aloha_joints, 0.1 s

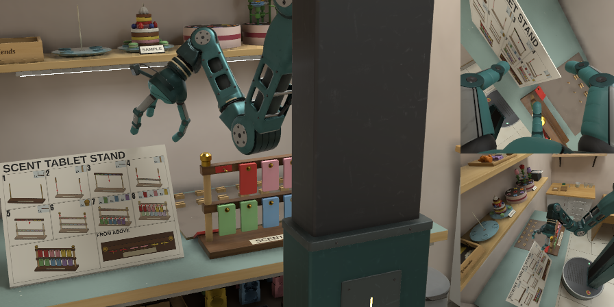R joints -16 22 119 54 -112 101, 469 225 336, 38 28 -88, 50 -86 -6, 105, tips 0 -61 153, 53 30 152, -53 30 152. Torso joints 802. Base. Camera -923 499 667, 91 -31 -28, -33 -94 -3
[-0.286, 0.382, 2.080, 0.944, -1.959, 1.771, 0.71, 0.000, -0.061, 0.153, 0.053, 0.030, 0.152, -0.053, 0.030, 0.152, 0.802, 0.000, 0.000, 0.000]

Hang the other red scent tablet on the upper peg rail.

[-0.122, 0.354, 1.975, 1.011, -1.970, 1.627, 0.71, 0.000, -0.061, 0.153, 0.053, 0.031, 0.153, -0.053, 0.031, 0.152, 0.802, 0.000, 0.000, 0.000]
